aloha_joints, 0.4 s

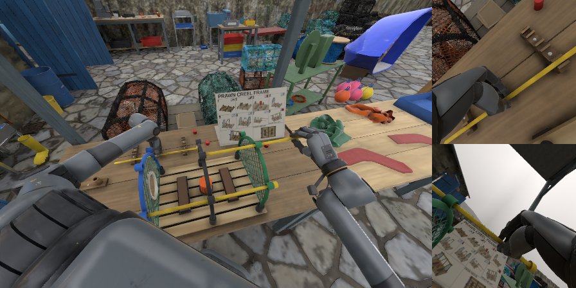R joints 7 42 -29 115 -6 2 42, 583 -77 280, 68 55 -49, 33 37 87, 4, tips 17 35 124, 24 57 124, 6 55 125, -13 54 121. L joints 0 65 -11 89 60 -74 43, 443 529 27, -40 -31 -86, -69 -52 50, 5, tips 16 -35 123, 24 -56 124, 6 -56 124, -13 -55 121. Torso joints 704. Base. Camera 122 33 658, 61 28 -74, 42 -91 0
[-0.002, 1.128, -0.195, 1.556, 1.042, -1.298, 0.742, 0.05, 0.016, -0.035, 0.123, 0.024, -0.056, 0.124, 0.006, -0.056, 0.124, -0.013, -0.055, 0.121, 0.122, 0.729, -0.511, 2.005, -0.109, 0.040, 0.737, 0.04, 0.017, 0.035, 0.124, 0.024, 0.057, 0.124, 0.006, 0.055, 0.125, -0.013, 0.054, 0.121, 0.704, 0.000, 0.000, 0.000]

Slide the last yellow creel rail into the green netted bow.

[-0.003, 1.128, -0.194, 1.557, 1.042, -1.298, 0.744, 0.00, 0.019, -0.054, 0.116, 0.023, -0.045, 0.120, 0.006, -0.049, 0.122, -0.013, -0.053, 0.120, 0.111, 0.713, -0.519, 2.024, -0.123, 0.021, 0.730, 0.00, 0.020, 0.056, 0.116, 0.023, 0.048, 0.121, 0.006, 0.047, 0.121, -0.013, 0.051, 0.120, 0.704, 0.000, 0.000, 0.000]
